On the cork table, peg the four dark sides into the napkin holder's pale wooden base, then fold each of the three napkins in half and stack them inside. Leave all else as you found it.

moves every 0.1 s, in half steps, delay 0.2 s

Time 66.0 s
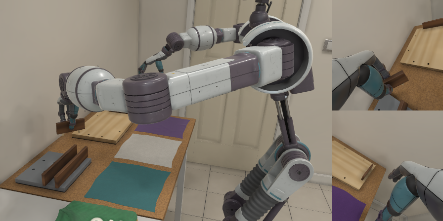C522 R489623683500600500402500522119t521486652i530630654m506630655e621554720 L409638547499600505555505417007t520457653i530431655m505429654e492567435

L525500560502536502500
L527500561502536500500
L527502561502538500500
L525500560504538500500e481520553
L524500562504538500500e481516555
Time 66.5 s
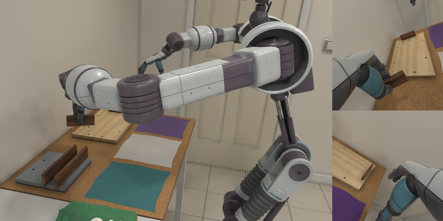C522 R489623683500600500402500522119t521486652i530630654m506630655e621554720 L415638563500600507524507403007t520457653i530431655m505429654e487572446

L525500558502538500500
L523506552502536500500
L518506548502534500500
L516514542502528500500
L515534531500520500500
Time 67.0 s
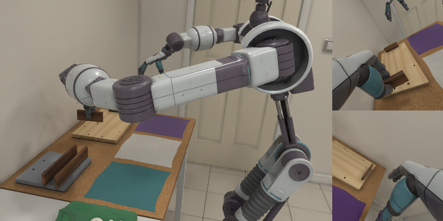C522 R489623683500600500402500522119t521486652i530630654m506630655e621554720 L422639579501600510490510401007t520457653i530431655m505429654e482577460

L510556521e499524528
L505566512e502526518
L501562506e505528512
L500542500e505520507
L500518500
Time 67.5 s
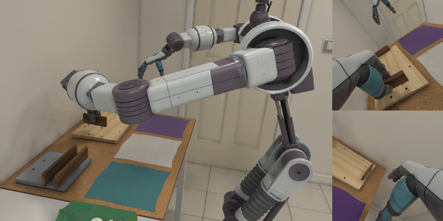C522 R489623683500600500402500522119t521486652i530630654m506630655e621554720 L424651585503600509478510403007t520457653i530431655m505429654e482584468

hold
hold
hold
L500506502498498500500
L497512506494496499500
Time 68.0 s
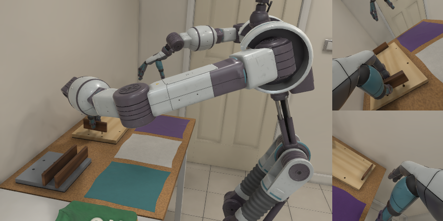C522 R489623683500600500402500522119t521486652i530630654m506630655e621554720 L424655585503600509478510403007t520457653i530431655m505429654e482586469

L497516508492496499500
L497512508492496501500
L500508504
hold
hold
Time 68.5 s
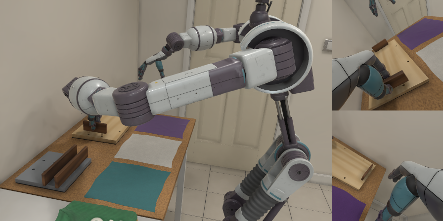C522 R489623683500600500402500522119t521486652i530630654m506630655e621554720 L424658586502600504481505402007t520457653i530431655m505429654e481585472

hold
hold
hold
L502500502
hold
hold
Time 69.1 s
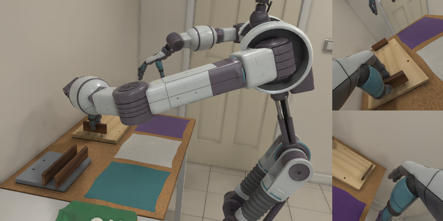C522 R489623683500600500402500522119t521486652i530630654m506630655e621554720 L424658586502600504481504402007t520457653i530431655m505429654e481585472

hold
L498504498500498498500
L498510498500496498500
L498516498
L500518500
L500520500
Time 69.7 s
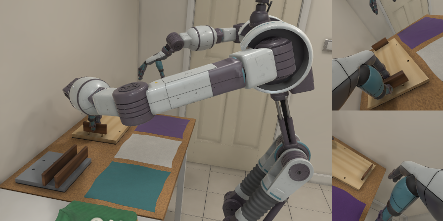C522 R489623683500600500402500522119t521486652i530630654m506630655e621554720 L424659586503600504483505402007t520457653i530431655m505429654e481586472

L500520500
L500512500
hold
hold
hold
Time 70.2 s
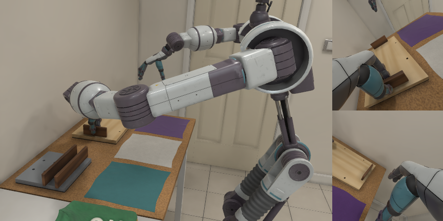C522 R489622683500600500402500522119t521486652i530630654m506630655e621554720 L424663586503600504483505402006t520457653i530431655m505429654e482588472

L500508500t501491498i500507498m500503499
Lt499500500i500501500m500501500
Lt500501500i500499500m500499500
hold
Lt501500500i500499500m500499500
Lt500501500i500499500m500498500
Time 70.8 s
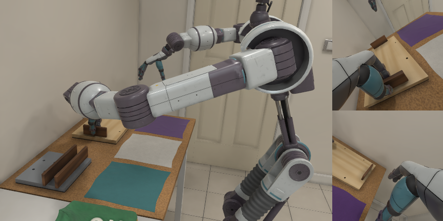C522 R489623683500600500402500522119t521486652i530630654m506630655e621554720 L424664586503600504483505402010t520460654i530430655m505428654e482588473

Lt500504500i500495500m500494500
Lt501508499i500488499m500492500
Lm500492500
Lt501503500i500493500
Li500499500
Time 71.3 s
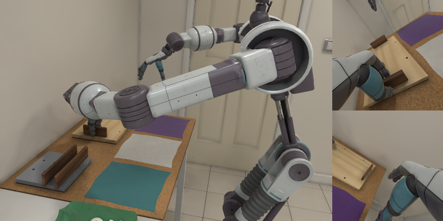C522 R489623683500600500402500522119t521486652i530630654m506630655e621554720 L424664586503600504483505402026t521466653i530420655m505420654e482588473

hold
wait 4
L500486500e496488496
L500462500e493476491
L498436500e491466487
L498420498e491460483
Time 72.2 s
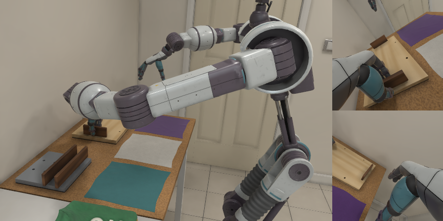C522 R488623683500600500402500522119t521486652i530630654m506630655e621554720 L424662586503600504483505402028t521466653i530418655m505418654e481586472

L497422488500496500500e494460475
L493436471500490498500e501464462
L492458459500482498500
L490480453500472498500
L489492447498464500500
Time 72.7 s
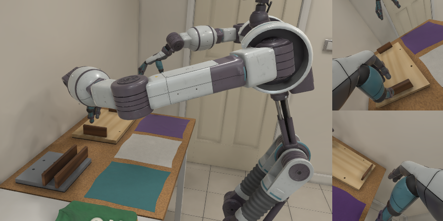C522 R489623683500600500402500522119t521486652i530630654m506630655e621554720 L423644583503600504488505401028t521466653i530418655m505418654e481577463

L485496440498462500500
L486494436500462500500e522474432
L486498432500462500500
L486496432498462500500
L486498434498464500500
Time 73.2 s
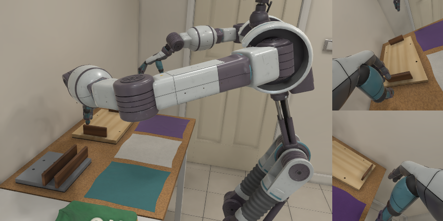C522 R489623683500600500402500522119t521486652i530630654m506630655e621554720 L420642567502600504521504402028t521466653i530418655m505418654e486571446

L484498436498464500500
L486498434498462500500e525476450
L486498434498462500500e524476452
L484496432498462500500e524480456
L486498434498464500500e526488460
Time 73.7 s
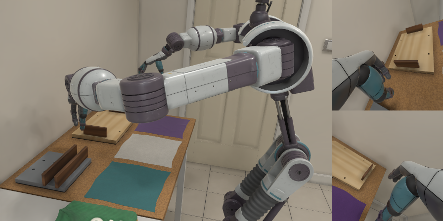C522 R489623683500600500402500522119t521486652i530630654m506630655e621554720 L416641550501600503553502415028t521466653i530418655m505418654e493565433

L484496434498464500500e526490462
L486496434498462500500e525492464
L486500432498462500500e523496468
L484496436498462502500e523494470
L484498434496462502500
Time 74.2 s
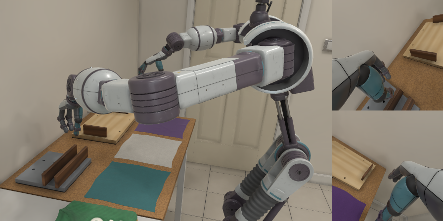C522 R489623683500600500402500522119t521486652i530630654m506630655e621554720 L412640532501600502578501438028t521466653i530418655m505418654e499563423

L485498440496462500500
L487500447498464500500
L490512453498468500500
L490530453498474500500
L491542463498484500500
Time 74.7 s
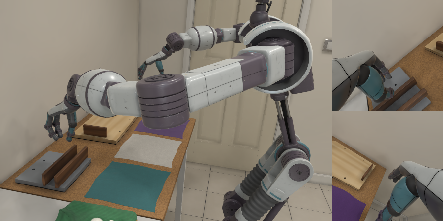C522 R489623683500600500402500522119t521486652i530630654m506630655e621554720 L408640516500600501595500468028t521466653i530418655m505418654e504564417

L494550477e500514502
L499542494498498500500e497510506
L500520500
hold
hold
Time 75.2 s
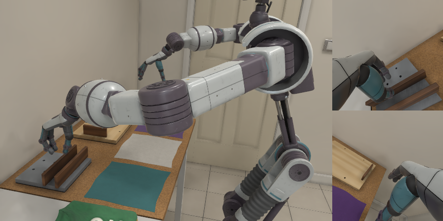C522 R488623683500600500402500522119t521486652i530630654m506630655e621554720 L406650510501600500598500478028t521466653i530418655m505418654e505567418

hold
L498518498
L496536498
L498548498
L498544500
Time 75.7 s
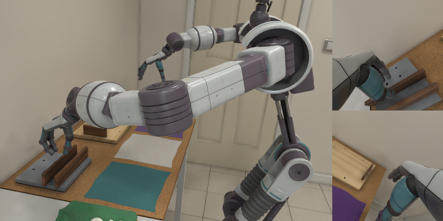C522 R489623683500600500402500522119t521486652i530630654m506630655e621554720 L406652509500600500598500478028t521466653i530418655m505418654e504568418

L500542500
L500538500e495512508
L500524500
hold
hold
